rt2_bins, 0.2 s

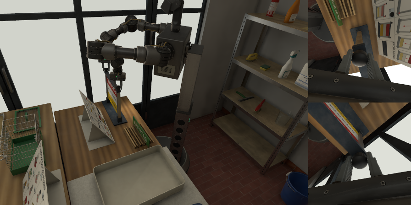R 601 -10 351, 0 0 -100, 96 30 0, 32. L 386 211 350, 0 0 -100, 96 29 0, 32. Base. Camera -186 1386 1165, 19 -79 -59, -95 -29 7

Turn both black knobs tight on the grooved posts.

0 128 128 128 128 128 37 194 128 128 128 128 128 38 194 128 128 128
